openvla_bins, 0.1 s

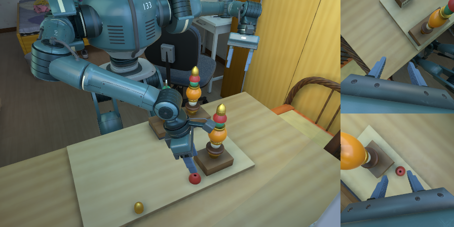R 66 136 687, 34 76 56, -10 62 -78, 52. L 266 -187 940, -17 95 26, -91 -25 32, 60. Base. Camera 1404, 0 -79 -62

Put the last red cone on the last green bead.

128 130 128 128 128 128 121 128 128 128 128 128 128 139 128 128 128
